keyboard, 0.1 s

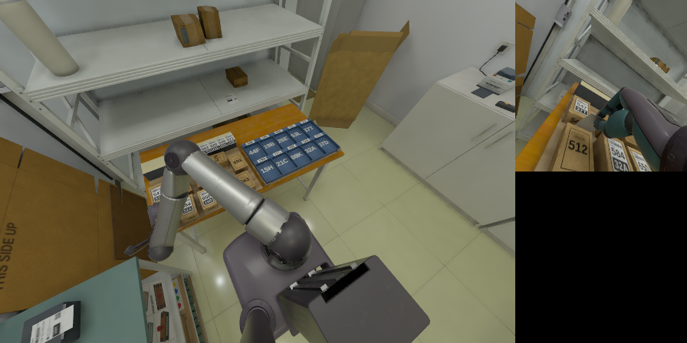R -440 743 289, -29 82 49, -32 -57 76, 0, tips 15 41 124, 17 52 126, 7 44 69, -10 41 61, -21 40 55. Base. Camera 1619, 0 83 56, 100 0 0

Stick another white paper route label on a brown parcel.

> f8 w1 i2
